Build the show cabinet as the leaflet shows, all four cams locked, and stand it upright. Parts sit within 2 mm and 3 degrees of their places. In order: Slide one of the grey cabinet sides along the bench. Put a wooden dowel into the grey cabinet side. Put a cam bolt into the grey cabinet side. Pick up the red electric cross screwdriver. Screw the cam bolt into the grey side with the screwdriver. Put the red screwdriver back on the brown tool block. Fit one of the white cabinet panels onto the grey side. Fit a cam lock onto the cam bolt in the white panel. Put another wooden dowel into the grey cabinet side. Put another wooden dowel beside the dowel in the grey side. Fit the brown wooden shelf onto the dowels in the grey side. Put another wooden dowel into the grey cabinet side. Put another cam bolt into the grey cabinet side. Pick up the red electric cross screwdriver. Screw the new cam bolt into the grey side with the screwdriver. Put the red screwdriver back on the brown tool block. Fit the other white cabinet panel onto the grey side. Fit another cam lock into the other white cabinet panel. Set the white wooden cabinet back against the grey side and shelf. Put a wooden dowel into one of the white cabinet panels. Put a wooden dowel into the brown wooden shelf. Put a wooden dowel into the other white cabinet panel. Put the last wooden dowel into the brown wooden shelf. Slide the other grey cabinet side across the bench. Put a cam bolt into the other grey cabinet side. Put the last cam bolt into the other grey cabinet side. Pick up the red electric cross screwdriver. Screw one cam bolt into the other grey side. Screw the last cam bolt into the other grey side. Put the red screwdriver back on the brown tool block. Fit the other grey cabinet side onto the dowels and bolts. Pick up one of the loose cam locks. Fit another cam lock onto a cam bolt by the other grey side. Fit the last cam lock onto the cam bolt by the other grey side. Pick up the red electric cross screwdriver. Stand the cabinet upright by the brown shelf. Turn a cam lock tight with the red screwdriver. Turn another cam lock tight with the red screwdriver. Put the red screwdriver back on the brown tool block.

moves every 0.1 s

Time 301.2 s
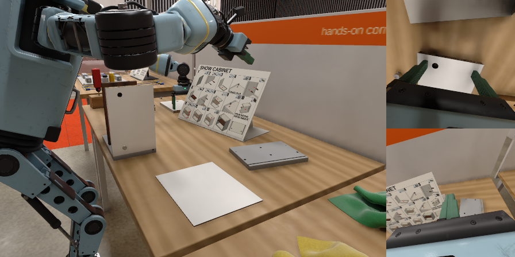C519 R547517458573551546554500416000e470500366 L486593594500600500407500462105e413519586

L481511483500522499500
L480511482500524499500
L480511483500525499500
L479511485500525499500
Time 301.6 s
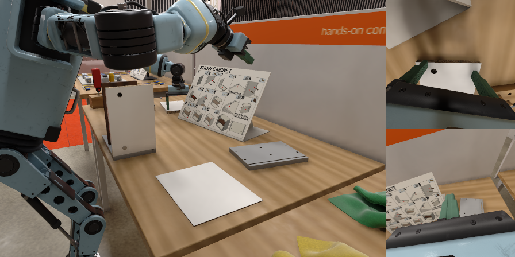C519 R547517458573551546554500416000e470500366 L480593587500600500400500491105e405520594

L478511487500525499500
L478511487500525499500e484501514
L478511489500525499500
L479511491500525499500
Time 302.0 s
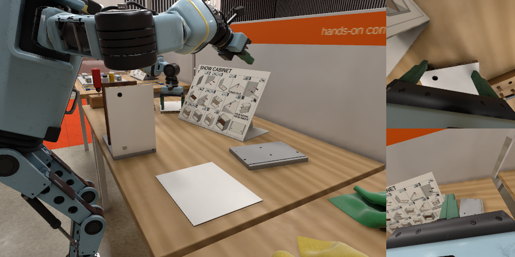C519 R547517458573551546554500416000e470500366 L471593581499600500405499532105e399519599

L480511493500524499500
L481511494499521499500
L485511496499516499500
L489510498499510498500
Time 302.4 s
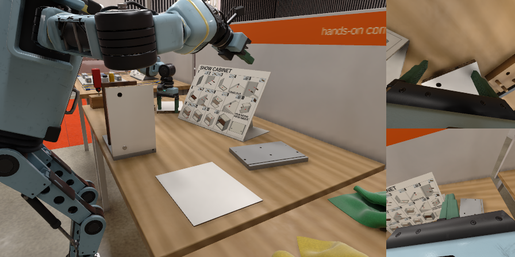C519 R547517458573550546554500416000e470500366 L465593578499600501417498556105e396519602

L493510499499505498500
hold
hold
L496510501498500499500
hold
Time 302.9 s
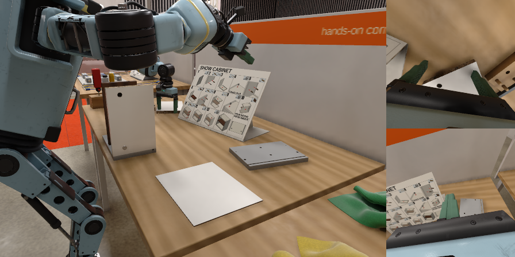C519 R547517458573551546554500416000e470500366 L465593578499600501419498559105e395518603

hold
L496499501
L497490502498498499500
L502485506499488498500
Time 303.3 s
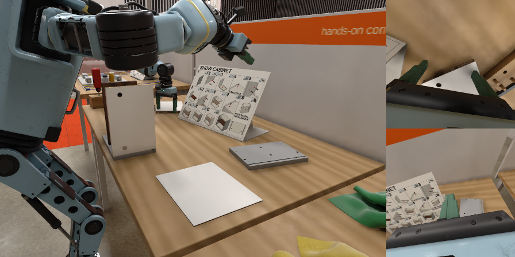C519 R547517459573551546554500416000e470501367 L464591579499600500418499558106e394518604

L505489509499478498500e498493503
L506495511499471499500
L507499513500468500500
L507502514500468500500
